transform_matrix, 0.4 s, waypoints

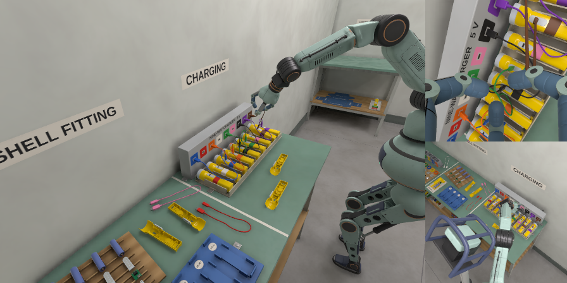R 607 306 231, 53 -10 -84, -83 15 -54, 24, tips 0 -17 133, 24 9 137, -15 9 133. Base. Camera 184 1212 679, 52 -67 -53, -81 -59 -4
matrix: -0.180 -0.827 0.533 0.607 -0.984 0.152 -0.096 0.306 -0.002 -0.541 -0.841 0.231; gripper: 0.024; thumb: 0.000 -0.017 0.133; index: 0.024 0.009 0.137; middle: -0.015 0.009 0.133
base: 0.000 0.000 0.000

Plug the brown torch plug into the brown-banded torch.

matrix: -0.172 -0.813 0.556 0.603 -0.985 0.143 -0.096 0.315 -0.002 -0.564 -0.826 0.238; gripper: 0.017; thumb: 0.000 -0.017 0.132; index: 0.013 0.009 0.132; middle: -0.015 0.009 0.132
base: 0.000 0.000 0.001
